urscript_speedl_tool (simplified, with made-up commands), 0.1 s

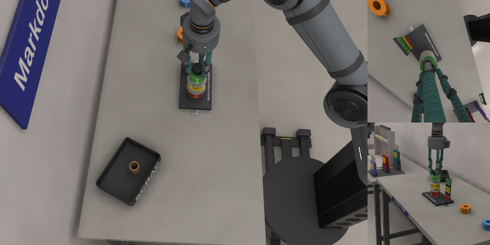R 59 926 639, 0 100 1, 99 0 17, 44. Camera 1902, 1 90 44, 100 -2 0

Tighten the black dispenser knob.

speedl(in_tool([0.000, 0.000, 0.000, 0.00, 0.01, -2.04]), a=5)
rq_move(168)
